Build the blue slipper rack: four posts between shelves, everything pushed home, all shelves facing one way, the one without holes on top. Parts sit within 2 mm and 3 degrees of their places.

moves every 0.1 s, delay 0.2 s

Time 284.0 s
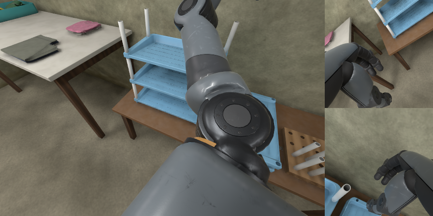C548 R590520413500600500553500585042t517518624i526576625m506576625r487541566e522524353 L374563292500600500465500407046t517485623i526422624m506422625r485421621e385554194 E450550

L501499500 B440502474
B436502474
B434502474
B433502473
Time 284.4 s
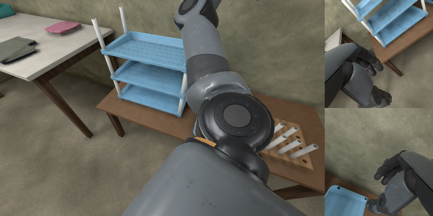C548 R590520413500600500553500585042t517518624i526576625m506576625r487541566e522524353 L374562293500600500465500407046t517485623i526422624m506422625r485421621e385553195 E450550

B434502473
B438502475
B444501477
B450501480
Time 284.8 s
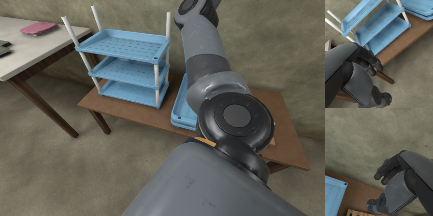C548 R590520413500600500553500585042t517518624i526576625m506576625r487541566e517524356 L373562293500600500465500406046t517485623i526422624m506422625r485421621e382554196 E450550

B458501483
R497500501 L498502500 B468501486
B479500491
B490500497
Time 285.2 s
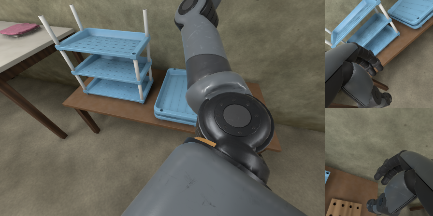C548 R590520413499600500553500585042t517518624i526576625m506576625r487541566e521524354 L373562293500600500465500406046t517485623i526422624m506422625r485421621e384554195 E450550

hold
hold
hold
hold
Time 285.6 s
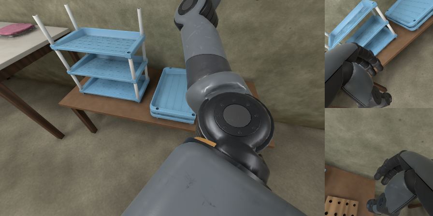C548 R590520413500600500553500585042t517518624i526576625m506576625r487541566e522524353 L373563292500600500465500406046t517485623i526422624m506422625r485421621e385554194 E450550

R502500499
hold
L500500500
hold
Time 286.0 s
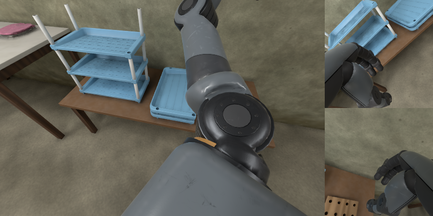C548 R590520413500600500553500585042t517518624i526576625m506576625r487541566e521524354 L373562292500600500465500406046t517485623i526422624m506422625r485421621e385554195 E450550

hold
R505507487500505500500
R510516475500510500500
R511530472500512500500
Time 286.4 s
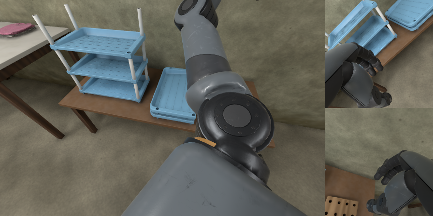C548 R591521411500600500555500583042t517518624i526576625m506576625r487541566e520526354 L373562292500600500465500406046t517485623i526422624m506422625r485421621e385554195 E450550

R510542474500512500500
R509550479499511500500
R507552484499509500500
R505553488499508500500
